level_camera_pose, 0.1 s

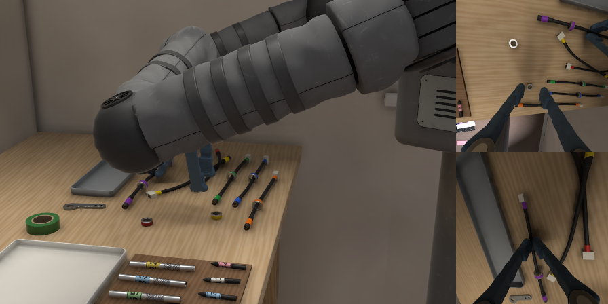R -164 486 1325, -22 95 21, 91 27 -30, 4. L -52 425 1113, 7 97 22, 27 -23 94, 34. Camera 1295, 0 32 95, 100 1 0
R459622581478595521591527470004 L487606528507597522527477594034

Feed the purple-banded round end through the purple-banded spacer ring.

R459623581481593531592528473000 L492615530501600504528496596034
